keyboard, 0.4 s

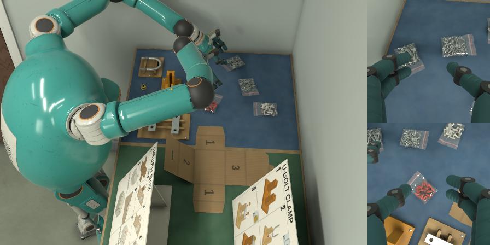R 105 1372 1320, 47 86 20, 38 1 -93, 49, tips 0 -34 146, 12 33 147, -12 33 147. L 156 1431 1505, 69 71 14, 9 11 -99, 51, tips 0 35 145, 12 -33 147, -12 -33 147. Base. Camera 1557, 0 78 63, 100 0 0

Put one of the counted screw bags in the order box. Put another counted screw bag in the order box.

R> d58 f39 w42 i1 q16 l6 L> d17 f25 w46 q1
